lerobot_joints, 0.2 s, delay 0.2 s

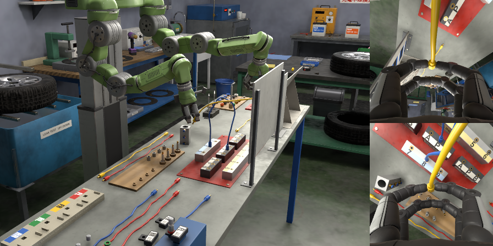R joints -4 -31 82 67 58 -136 108, 480 -139 168, 17 13 -98, 64 -77 1, 9, tips 17 -13 130, 18 12 131, -18 5 129, -18 -5 129. L joints -9 56 33 13 41 -150 89, 650 192 258, -16 35 -92, -90 -43 0, 10, tips 17 14 130, 18 -12 130, -18 -6 129, -18 4 129. Torso joints 806. Base. Camera 1174 -1549 720, -43 84 -34, 89 46 1
{"right_j1.pos": -4.2, "right_j2.pos": -30.8, "right_j3.pos": 81.5, "right_j4.pos": 66.9, "right_j5.pos": 57.9, "right_j6.pos": -135.7, "right_j7.pos": 107.9, "right_grip.pos": 7, "right_thumb_x.pos": 17.2, "right_thumb_y.pos": -13.0, "right_thumb_z.pos": 130.2, "right_index_x.pos": 18.4, "right_index_y.pos": 12.1, "right_index_z.pos": 130.9, "right_middle_x.pos": -18.4, "right_middle_y.pos": 5.1, "right_middle_z.pos": 129.1, "right_ring_x.pos": -18.4, "right_ring_y.pos": -5.0, "right_ring_z.pos": 128.8, "left_j1.pos": -8.6, "left_j2.pos": 55.7, "left_j3.pos": 32.8, "left_j4.pos": 13.4, "left_j5.pos": 41.3, "left_j6.pos": -149.7, "left_j7.pos": 89.1, "left_grip.pos": 8, "left_thumb_x.pos": 16.6, "left_thumb_y.pos": 13.5, "left_thumb_z.pos": 129.6, "left_index_x.pos": 18.4, "left_index_y.pos": -12.2, "left_index_z.pos": 130.4, "left_middle_x.pos": -18.4, "left_middle_y.pos": -5.8, "left_middle_z.pos": 128.6, "left_ring_x.pos": -18.4, "left_ring_y.pos": 4.4, "left_ring_z.pos": 129.0, "t1.pos": 805.8, "forward.pos": 0.0, "left.pos": 0.0, "turn_left.pos": 0.0}

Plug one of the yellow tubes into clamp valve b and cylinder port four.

{"right_j1.pos": 4.0, "right_j2.pos": -28.6, "right_j3.pos": 87.1, "right_j4.pos": 60.5, "right_j5.pos": 60.8, "right_j6.pos": -139.8, "right_j7.pos": 111.4, "right_grip.pos": 0, "right_thumb_x.pos": 18.1, "right_thumb_y.pos": 5.4, "right_thumb_z.pos": 117.1, "right_index_x.pos": 16.4, "right_index_y.pos": -17.9, "right_index_z.pos": 105.9, "right_middle_x.pos": -18.4, "right_middle_y.pos": -19.7, "right_middle_z.pos": 107.8, "right_ring_x.pos": -18.4, "right_ring_y.pos": 19.4, "right_ring_z.pos": 108.5, "left_j1.pos": -7.1, "left_j2.pos": 42.9, "left_j3.pos": 45.0, "left_j4.pos": 15.3, "left_j5.pos": 47.7, "left_j6.pos": -141.4, "left_j7.pos": 97.2, "left_grip.pos": 0, "left_thumb_x.pos": 18.8, "left_thumb_y.pos": -0.5, "left_thumb_z.pos": 120.1, "left_index_x.pos": 17.4, "left_index_y.pos": 9.9, "left_index_z.pos": 114.9, "left_middle_x.pos": -18.4, "left_middle_y.pos": 13.2, "left_middle_z.pos": 114.6, "left_ring_x.pos": -18.4, "left_ring_y.pos": -15.6, "left_ring_z.pos": 114.0, "t1.pos": 805.8, "forward.pos": 0.1, "left.pos": 0.2, "turn_left.pos": 0.0}
